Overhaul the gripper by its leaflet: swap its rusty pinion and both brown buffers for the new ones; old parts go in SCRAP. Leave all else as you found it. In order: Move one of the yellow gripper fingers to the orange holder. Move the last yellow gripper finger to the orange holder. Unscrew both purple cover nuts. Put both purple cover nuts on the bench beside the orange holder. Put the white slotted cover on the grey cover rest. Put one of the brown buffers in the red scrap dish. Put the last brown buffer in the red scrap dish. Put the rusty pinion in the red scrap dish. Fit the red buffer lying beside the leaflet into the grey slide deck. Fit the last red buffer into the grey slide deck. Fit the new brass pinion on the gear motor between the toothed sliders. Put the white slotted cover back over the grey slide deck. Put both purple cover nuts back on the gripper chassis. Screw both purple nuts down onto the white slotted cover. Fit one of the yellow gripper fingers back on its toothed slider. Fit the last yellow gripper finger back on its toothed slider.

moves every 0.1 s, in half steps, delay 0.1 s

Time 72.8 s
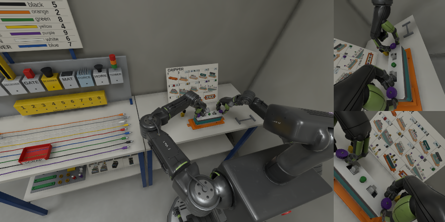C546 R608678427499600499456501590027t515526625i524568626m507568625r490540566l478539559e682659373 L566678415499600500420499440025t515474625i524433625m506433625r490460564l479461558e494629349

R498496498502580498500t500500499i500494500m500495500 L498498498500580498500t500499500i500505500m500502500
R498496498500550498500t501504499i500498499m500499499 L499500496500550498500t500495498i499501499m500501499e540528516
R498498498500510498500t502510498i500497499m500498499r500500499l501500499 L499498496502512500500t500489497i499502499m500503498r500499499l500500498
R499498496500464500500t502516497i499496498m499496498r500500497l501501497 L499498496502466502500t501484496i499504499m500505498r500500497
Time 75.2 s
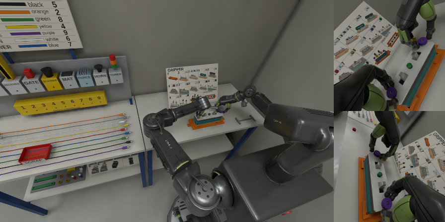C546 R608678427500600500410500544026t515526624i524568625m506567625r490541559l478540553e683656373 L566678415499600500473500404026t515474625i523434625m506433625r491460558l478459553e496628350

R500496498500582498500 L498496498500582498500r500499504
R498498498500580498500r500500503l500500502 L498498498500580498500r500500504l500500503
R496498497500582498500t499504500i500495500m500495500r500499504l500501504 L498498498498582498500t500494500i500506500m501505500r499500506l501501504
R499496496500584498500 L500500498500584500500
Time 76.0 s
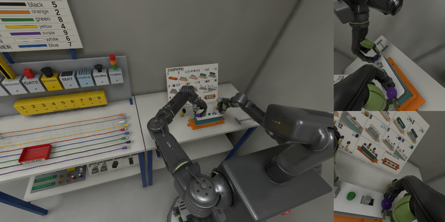C546 R608677427499600500505500600022t514527625i524564626m506564626r490540566l479539559e671662377 L566678416500600500401500486021t516472625i524437626m506436626r490460566l479461559e503636353

R498498498500434500500t503514496i499494498m500494497 L498498498500436502500t500485496i499506498m500505498l501500497
R500498498498418502500t502513496r500500497 L498496498500418500500t501486496i499506498r500500497
R500498498500418502500t501513496i499493498m500494497r500500497l500500497 L500496500502418498500m500506498r500500497l501499498
R498498500500422502500i499492498m500494498 L500496500502422498500t503487496l500500498e479464491
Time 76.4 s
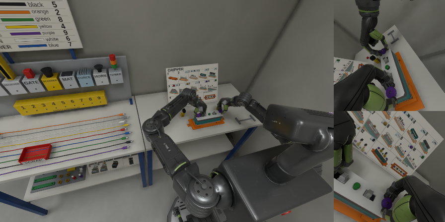C546 R608677427500600499468501595019t516529624i524564625m506563625r491540563l479539557e679661374 L566678415499600500413499451019t514470624i524437625m506435625r490460563l479460556e496635349

R498498500500422502500t499513497r500500497 L498496500500422498500r500500497l500500498
R498498498500420502500r500500497l500501498 L498496498500418498500l500500498
R498498498500418502500 L498496498500416498500m499506498r500499497l500499498e522480515
R498498498500408500500 L500496500500408498500
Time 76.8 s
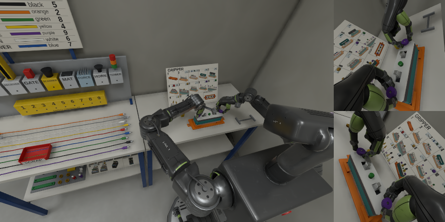C546 R608677427500600499420500560019t516529624i524563625m506563625r491540559l479539554e684658372 L566678415500600500455500411019t515470624i524437625m507436625r490460560l479460554e494629348

R498498498500396500500r499501498l500501498 L500496500500398500500r500499498l500499498
R498498498500390502500 L498496500500390500500
R499498496500390502500t500512496i499494498m500495498 L498496500500388500500t502488497m500505498r500499499e592498538
R499498496500422502500t500505498i499497499m500498499r500500501l500500501 L498496498500420500500t501494499i500502500m500502500
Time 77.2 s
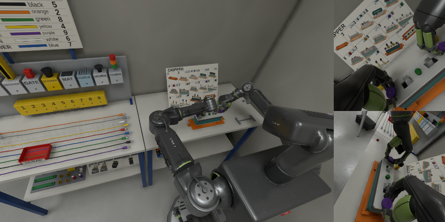C546 R608677427500600499400500490019t516529625i524563625m506563625r490540557l478541552e675655379 L566678416500600501527500404019t515471624i524437625m506436625r490459557l478459552e505627355

R499498496500466500500t500499500i500501500m500501500r501499501 L498496498500466500500t500500499i500499500m500499500r500500501l500500501
R499496496t500497500i500503500m500503500 Lt501502500i500496500m500497500
Rt500497500i500504500m500504500 Lm500497500
R498498498t500498500i500503500
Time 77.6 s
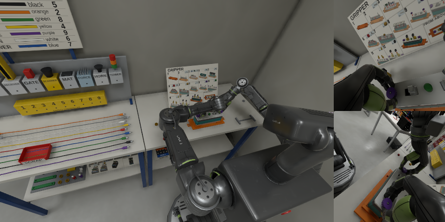C546 R608677427499600499410499456023t515527624i524565625m506564625r491540558l478541552e668652383 L566678416500600501559501419023t514473624i524436625m506435625r490459558l478459552e514627358

Lm500499500
Rr499500503l501498502
Rl500499504
R498498498500514500500t500501500r499501506l500499503 L499498496500514500500
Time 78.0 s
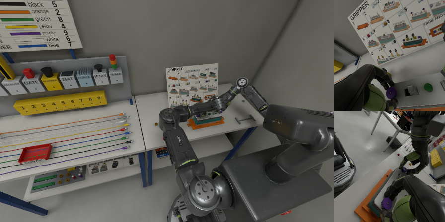C546 R608678427500600499410499456027t515525624i524568625m506567625r491539558l478540553e668652383 L566678416500600501559501419026t515474625i524433625m506433625r490459558l478459552e514627358

R498498498500556500500l500500502 L499498496500556502500
R500496498500594498500l500500502 L496498497500594502500r500500502l501501502
R501496496500608498500i499500500r500500502 L496496497500608500500i500499500r500501504e418498464
R498496498502608500500r500500502l500500502 L499496496500608500500r500501504l500501502
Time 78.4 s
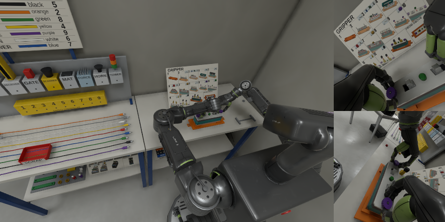C546 R608678427500600499400500493027t515526624i524568625m506567625r490540564l478539557e675655379 L566678416499600500525500403026t515474625i524433625m506433625r490459558l478459553e505627355

R498498498502596500500 L498498498500598500500r500501504l500500502e449492472
R500498498500586500500l501500502 L498500500500588498500m500499500r500500503l500500502
R500498498500582500500 L498496500500582498500r500500502
R498496498500580500500 L498496500500578498500r500500502l500500502
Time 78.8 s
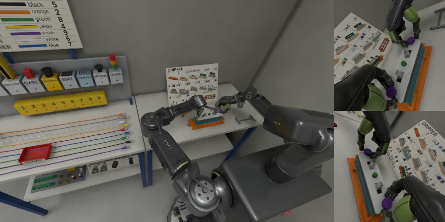C546 R608677427499600499421500562027t515526624i523568625m506567625r490540566l478539559e684657373 L566678415498600500453499412026t515474625i524432625m506433625r490460563l478460556e494626349

R497498495500578498500t500501500i500499500m500499500 L498498498500576498500t500498500m500501500r500500502l501501503
R496498497500578498500t500505500i500495500m500495500 L498500498500580500500t500494500i500504500m500505500l501501503
R498496498500582498500 L498498498500584500500
R498496498500580498500t499500500i500495500m500495500 L501498496500580500500t500498500m500505500
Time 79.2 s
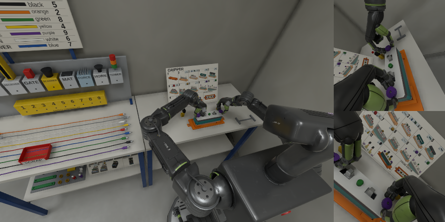C546 R608677427499600499469501595024t515527624i523566625m506566625r490540566l479539560e680659374 L566678415499600500412499452023t515472625i524433625m506434625r490460566l479461559e496631349

R499496496500550498500t501504499i500499499m500499499 L501498496500550498500t500497499i499500500m500501499
R499498496500512498500t501509498i500498499m500498499r500500498l500500499 L499500496500512500500t500491497i499502499m500503498r500500498l500500499
R499498496498466498500t502514496i499496498m500496497r500500497l500500497 L498498498502466502500t500485496i499504499m500504498r500500497l500500497
R500498498498430500500t501512497m500495498l501500497 L498496498502430500500t500486496i500506499m500506498
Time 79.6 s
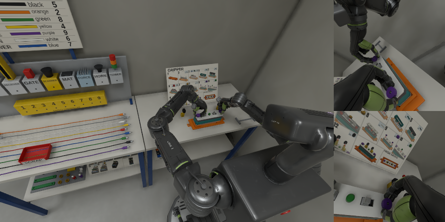C546 R608677427499600500505500600021t515528624i524564625m506564625r490540566l479539559e672661378 L566678416500600500401500487021t516471625i523435625m506435625r490460566l479461559e502634353

R500498500500416502500i499495499r500500497 L498496498502416498500t500491498i500503500m500504499r500500497l501500497
R500498500500416502500t500512497i499494499m500494498r500500497l501501498 L500496498502418498500t502491498i499504499m500505499r500500497l501499498
R500498500500418502500l500500498 L500496500500420498500t503489497i499505498m500506498l501499498
R498498500500420502500i499493498r500500497l500500498e511494494 L500496500500418498500t503488496r500500497l500500498e502466502
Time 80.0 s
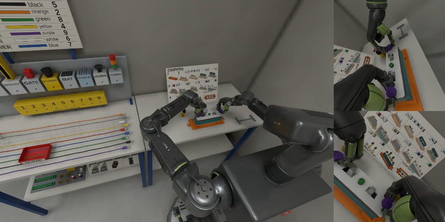C546 R608677427500600499450501587020t516529624i523564625m506564625r490540562l479540556e682658373 L566678415499600501423500436020t514470624i524435625m506435625r490460562l479461556e494630348

R498498500499418504500l500500498 L500496500500416498500l500500498
R498498500499416504500r500501497l500501498 L500496500500416500500r500499497l500500498
R498498498500406502500 L500496498500406500500l500499498
R498498498500394502500t500513496i499495498r500501498l500501498 L500496500502392500500e564492534
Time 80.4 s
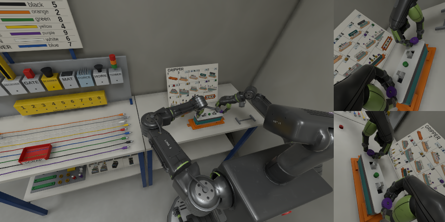C546 R608677427499600499410500543019t516529624i523563625m506563625r490540559l479540553e683657374 L566678415499600500474500404019t515470624i524436625m506436625r491460559l479460553e496625350

R498498498500388502500 L498496500502388500500r499499498l500499499
R498496498502396502500t500510498i500496499m500496499r500501499 L498496500500396500500t502490498i499503499m500504498r500499499e586500535
R497496495502434502500t500503500i500498500m500499500r500500501l500500501 L498496498500434500500t501496500i500501500m500501500r500500501
R497496495500484500500t500499500i500501500m500501500 L498496498500482502500t500501500i500498500m500498500l500501501
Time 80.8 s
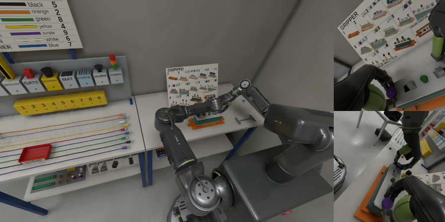C546 R608677427499600499406499466019t516529624i524564625m506563625r490541557l478541552e670652382 L566678416500600501549501413019t514471624i524436625m506436625r490459557l478459552e511625357

R498498498501542496500t500497500i500503500m500503500 L498496498500540502500t501501499i500497500m500497500r500501501
R498500498501588496500 L496498497498586500500t501501499
R501498496500606498500 L497498495498604500500i500499500e418500466
R500496498502606500500 L497498495498606500500i500501500
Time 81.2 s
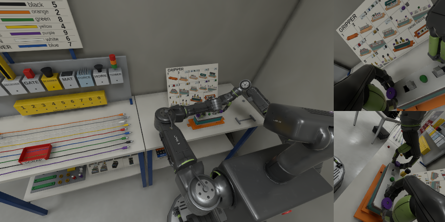C546 R608678427500600499401500489025t516526625i524567625m506566625r490541558l478541553e675654379 L566678416499600501529501404025t515474624i524434625m506433625r490460558l478460552e506625355

R500498498502596500500m500501500r500500502l500500502e529506480 L498498498500598500500e447494472
R498500498500584500500t499500500r500498503e513520484 L498500498500588500500
R498498498500582500500r500498503l501498503 L498500500500582500500
R498496498500578500500r500498503l501498504e488518498 L498498498498578498500
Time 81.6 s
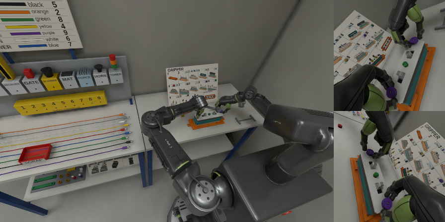C546 R608677427500600499418500557026t516526625i524567625m506567625r490541560l478541554e684657373 L566678415498600500458500409024t515473624i524434625m506433625r490460558l478460552e495624349

R498496498500578498500r500500502l500499502 L498498498498578498500
R499498496500578498500t500506500i500496500m500495500r500501504l500500503 L498498498500578498500t500502501i500498501m500504500r500500508l501501507
R499498496500580498500 L498498498500580500500e536552517
R499498496500584498500t500506500i500496500 L498498498500584500500m500505500e555556524
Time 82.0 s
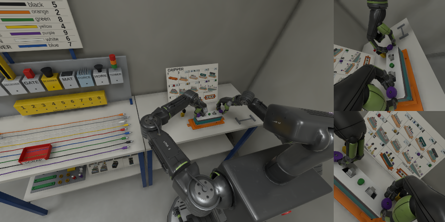C546 R608677427499600499457500590026t515526625i524567625m506567625r490539563l478539557e680661373 L566678416499600500419499441024t515473624i524434625m506433625r490460558l478460553e495629349

R498496498500564498500t501503499i499499500m500499499 L501500496498564498500t500497500i500501500m500501500
Rt502508497i499497499m500497498r500501499l500500499 L499500496500528500500t501491498i499504499m500502498r500500499l500500499
R498498498498482498500t503514496i499495499m500495498r500500497l501500497 L499498496502484502500t501487497i499506499m500504498r500500497l500500497
R498498498498442500500t503515496i499495498m500495498 L499496496502442500500t501490498m500504498
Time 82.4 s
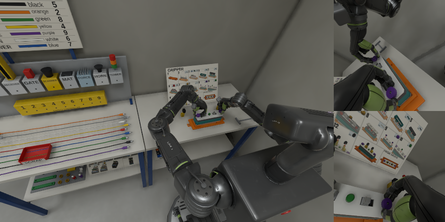C546 R608677427498600500506501600021t514528625i524564625m506564625r490540566l478539559e671663377 L566678416500600500401500488023t515473624i524434625m506436625r490460566l479461559e503636353

R498498498500420500500i499494498m500495498r500500497 L498496498502418500500t501493498r500500497l501500497
R498498498500416502500t501514496r500500497l500500498 L498496498502416500500t502492498i500504499m500506498r500500497
R498498500500418502500t500513496l500500498 L498496498502418498500t502491498l501499498e477466491
R498498500500420502500r500500497l500501498 L498496500500420498500t502490497i499505498m500507497r499500497l500500498
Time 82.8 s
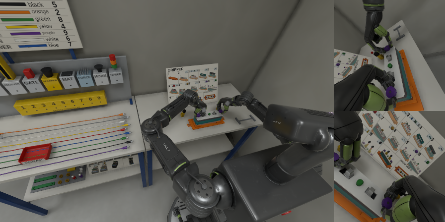C546 R608677427500600499456501590019t516530624i524564625m506563625r491540562l479539556e680660373 L566678415498600500419499441020t515471624i523435625m506436625r491460562l479461556e495634348

R498496498500420502500 L498496498500420498500t501489497i499506498l500500498
R498496498500418502500r500501497l500501498 L500494498502418498500m500507498r500500497l500500498
R498498498500410502500 L500496498502410498500l500499498
R498498498500398502500 L500496498500398498500e558486533
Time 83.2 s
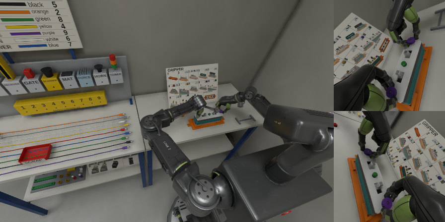C546 R608677427500600499412501548019t516530624i524564625m506563624r491540559l479540554e683657373 L566678415499600500468500405019t515471624i524436625m506436625r490460559l479461553e495629349

R496496497500390502500t499513497r499501498l500501498 L498494498500390500500r500499499l500499499
R497496495499388504500m500496499r499501499 L498494500500388500500i499505499
R497496495502416502500t499506499i500497500m500498500l500500499 L498496498500416500500t501495499i500502500m500503499
R497496495502462500500t501500500i500501500m500500499r501499501l500499501 L499496496500462502500t500499500i500499500m500499500r500501500
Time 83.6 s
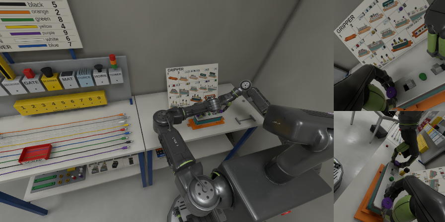C546 R608677427499600499404499472019t516530624i524564625m506563625r490541556l478541551e671654382 L566678416500600501544501410020t515471624i524437625m506437625r491459557l479459552e509628356

Rt500498500i500502500m500502500 Lt501501500i500497500m500497500
Ri500502500 L498496498
Rm500502500 L498498498500500500500
R500498498t500500499
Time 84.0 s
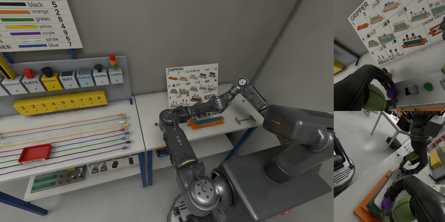C546 R608677427499600499410499456024t516526625i524566625m506565625r491540557l478540552e667652384 L566677416499600501559501419024t515473624i524434625m506434625r491460557l479459552e514628358

Li500501500
Rt500501499
R498498498500504500500 L500498498500502500500
R500498498500538500500 L500498498500536498500
R500498498500580498500 L498496500498582498500e433492476
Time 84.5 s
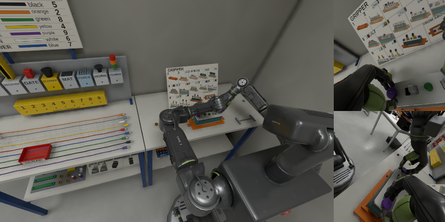C546 R608677427499600499410499457025t516527624i524566625m506566624r491540557l478540552e668652383 L566678416499600501559501419024t515473624i524434625m506434625r491460557l479459552e514629358

R501498496498604498500 L496496497500606500500
R499496496500610498500 L496496497502610500500
R498498498500602498500t500499501r500499502l500500502 L496498497500602500500t499499499e444498470
R500498500500590500500m500501501 L498498498500592498500
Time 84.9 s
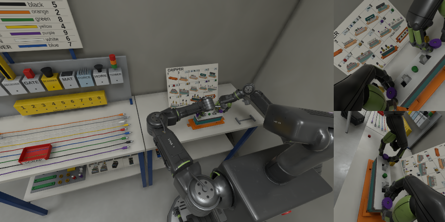C546 R608677427500600499403500526025t516527624i524567626m506566624r491540557l478540552e681656375 L566678416499600500492500400024t515474624i524435625m506434625r491460557l479459552e499628351

R500498498500584500500 L498498500500586498500
R499498496500582498500t499500500r499500502l500500502 L498498498500582498500
R498496498500580498500 L498496498500580498500
R498496498500582498500t499506500i500494500m500495500r499501506l501499505 L498498498500580498500t500502501i500504500m500505500r499500509l500502508
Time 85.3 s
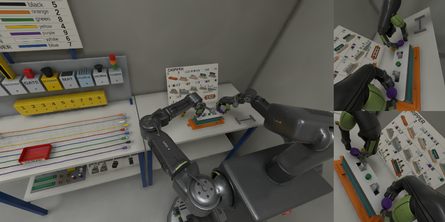C546 R608677427499600498438501579026t516526625i524567626m506567625r491539560l478540554e684657372 L566677416499600500433499426024t515474623i524435625m506434625r491460557l479459552e494629348

R498498498500584498500 L498498498500584500500i500499500
R498498498500586498500i500497500m500495500 L498500498500586500500m500505500e555534524
R499496496500558498500i499497499m500499499 L499500496500560498500t501497500i500501500m500501499r500499502
R497496495t503509498i499495499m500498499 L499500494500522500500t501491498i499505499m500503498r500499498l501499499
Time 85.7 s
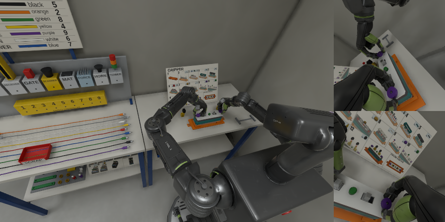C546 R608677427498600499496501600021t513528625i525564626m506563626r490540565l479539559e674660376 L566677416499600500402500478025t514475624i524434625m506437626r490460566l478461559e501635352

R497498495500474498500t504514496i499493498m500496498r500500497l500500497 L496496497502474502500t501487497i499507498m500505497r500500497l501499497
R498498498500434500500t504512497i499494498m500497499 L498496498502434500500t501492498i499504499m500504498r500500497
R498498498500418502500r500500497l501500497 L498494498502418500500r500500497l501500497
R498498500500418502500t502511497i498492498r500500497l501501498 L498494498502418498500t502491498i500504499m499505498r500500497e464472483
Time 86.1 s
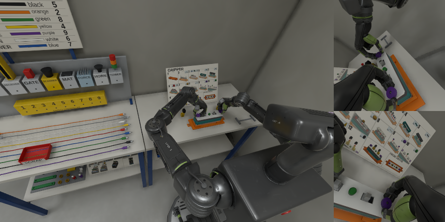C546 R608677427499600499483501598019t514529625i524564626m506562625r490540563l479540557e677660376 L566678416499600500406499465020t514472624i523436625m507437625r490460563l479460557e499636350

R498498500500422502500t502512497m500497499l501501498 L500494500502422498500t502490498i500505499l500500498e475456488
R498498498500422502500t502514496i498491498m500496499r500500497l500500498 L498494498500422498500r500500497l500500498
R498498498500420502500i499491497r500501497l500500498 L498496498500420498500t501488497i499506499m500506498l500500498
R498498498500418502500i499490497l500500498 L500496498500416498500i499507498m500507498r500499497l500499498
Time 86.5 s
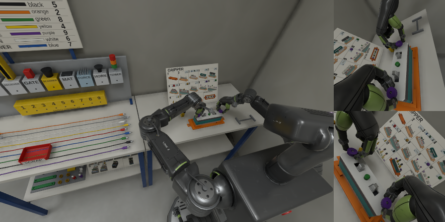C546 R608677427500600499430501571019t515529625i524565626m506562625r490540560l479540555e684657373 L566678416499600500442500419020t515472624i524436625m506437625r490460560l479460554e493629348

R497498495500410502500t501514496r500501497l500501498 L500496498500408500500e539486524
R497498495500396502500l500501498 L500496498500396500500
R499498496500390502500 L500496498500390500500t502488497r500499498l500499498
R499496496500390502500t502512497i498491498r500501499 L500496498500390500500t502489497i499505499m500505498r500499499l500499499e590496537
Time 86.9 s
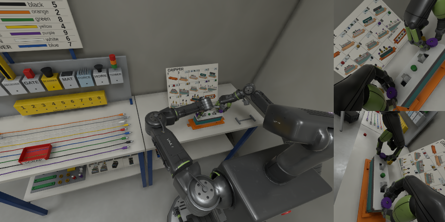C546 R608677427500600498401500511019t514530625i524564626m506562625r490541557l478541552e679655377 L566678416500600500507500400019t514472624i524438625m506438625r490459558l478459552e501627352

R499496496500420502500t501505499i499496499m500498499 L500496498500422500500t501495499i499502500m500502499
Rt501499500i500501500m500500499r500500501l500500501 Lt501500500i500499500m500499500r500501501l500501501
R499498496502526498500t501497500i500503500m500502500 L501496496498524502500t501502500i500496500m500497500l500501501
R501498496503578496500t501496500i500505500m500504500 L501496496498576502500
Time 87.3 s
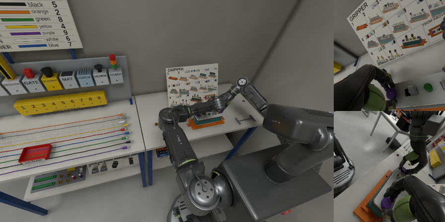C546 R608677427499600498410498456020t514528625i524565626m506562625r490542556l478541551e668651384 L566678416500600501558501418021t513474624i524438625m506437625r490459557l478459552e513626358

R501498496500606498500 L499498496500604500500e422500468
R500498498500612498500m500503500 L497500495500610500500
R498498500502604498500l500499501 L496498497500604500500t500499500e442498469
R498496500502592500500t500501500i500499500r500500502e522514477 L498498498500592498500i500499500m500499500
